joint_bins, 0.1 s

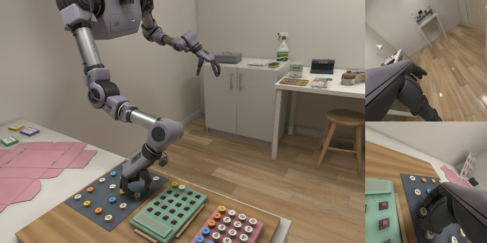R joints 15 15 62 -8 -108 141, 366 -477 39, 0 0 -100, -86 -51 0, 28, tips 15 26 124, 22 69 125, 5 68 125, -11 40 66, -27 38 60. L joints -40 50 136 13 -55 42, 325 366 202, 0 0 -100, -100 0 0, 96, tips 15 12 123, 26 -105 124, 5 -106 125, -16 -106 122, -40 -102 103. Torso joints 692. Base. Camera 800 -1012 588, -39 82 -42, 91 40 -8

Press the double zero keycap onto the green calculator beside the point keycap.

128 128 127 128 129 128 51 128 129 128 128 126 128 128 127 128 128 128 128 128 128 128 128 128 128 128 128 128 255 128 128 128 128 128 128 128 128 128 128 128 128 128 128 128 128 128 128 128
